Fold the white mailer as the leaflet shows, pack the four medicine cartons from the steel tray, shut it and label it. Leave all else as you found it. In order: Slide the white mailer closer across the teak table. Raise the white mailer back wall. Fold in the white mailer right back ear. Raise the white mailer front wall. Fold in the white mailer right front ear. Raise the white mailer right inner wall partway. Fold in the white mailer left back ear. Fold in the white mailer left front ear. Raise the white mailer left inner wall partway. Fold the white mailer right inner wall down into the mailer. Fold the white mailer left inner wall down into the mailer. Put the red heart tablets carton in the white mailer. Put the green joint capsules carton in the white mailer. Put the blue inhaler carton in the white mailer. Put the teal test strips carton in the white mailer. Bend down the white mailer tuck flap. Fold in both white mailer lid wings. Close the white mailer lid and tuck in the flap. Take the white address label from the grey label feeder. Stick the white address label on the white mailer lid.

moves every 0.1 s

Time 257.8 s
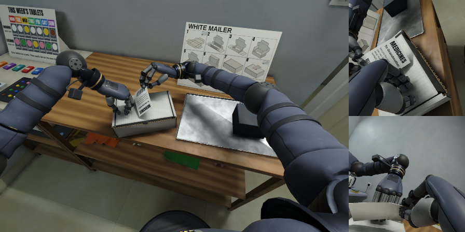C550 R470592367426550456444417499000t516539624i522548625m504552625r488547622l473549609e562574330 L448607347491600498402491480011t515466624i521440626m504441625r487440622l473438609e391578281 E486550

R500508502 Lm500497501
R502510503
R504509504
R504509504
R503509504
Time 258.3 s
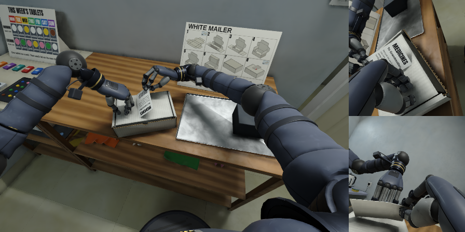C550 R471596369426550456444417499000t516539624i522548625m504552625r488547622l473549609e560576330 L448607347491600498402491480011t515466624i521440626m504440625r487440622l473438609e391578281 E486550

R503509504 Li501498500m499498501
R503509504
R503509503
R503509502
R503510502 Li500499501
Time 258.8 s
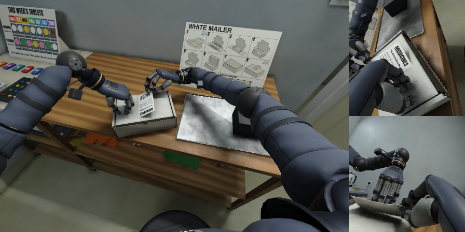C550 R473601370426550456445417499000t516539624i522548625m504552625r488547622l473549609e558578329 L448608347491600498402491480011t515466624i521440625m504441625r487440622l473438609e391579281 E486550

R503511502
R502510501
R502508501
R501505502
hold
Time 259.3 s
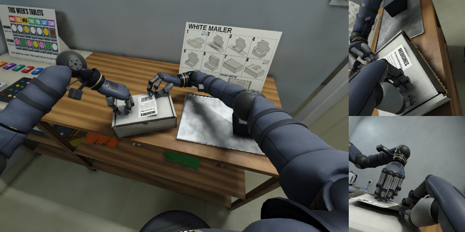C550 R475605371425550456445417499000t516539624i522548625m504552625r488547622l473549609e555580329 L448607347491600498402491480011t515466624i521441626m504440625r487440622l473438609e391579281 E486550

hold
L501497500
L506488500499499501500m500498501
R500500500 L520486500i500500499
L532490500i500501499m500502499
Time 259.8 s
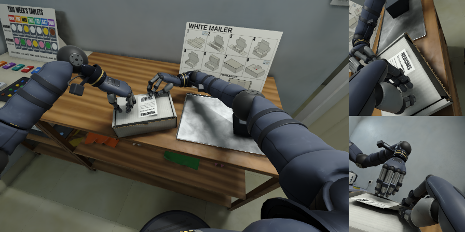C550 R475606371426550456444417499000t516539624i522548625m504552625r488547622l473549609e555580328 L452604347490599497403490480012t515466624i521440626m504439626r487440622l473438609e394577283 E486550

L534496501e515497513
L531500501e513497511
L528503500
L525505500
L516508500
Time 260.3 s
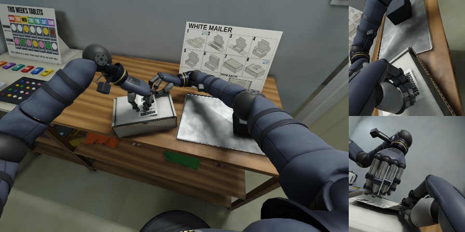C550 R475605371426550456444417499000t516539624i522548625m504552625r488547622l473549609e555580328 L469604347490599497403490480011t515466624i521440625m504440625r487440622l473438609e401576289 E486550

Rt503512496i499493497m500497499 L507509500
Rt501504499i499498499m500499500 L502510500
R499499499t500499500i500501500m500501500r500501500l500501500 L500510500
R498498499t500498500i500503501m500502500r500503500l500502500 L500509500
R498498500t501497500i500505502m500504500r500504500l500504500 L499509499
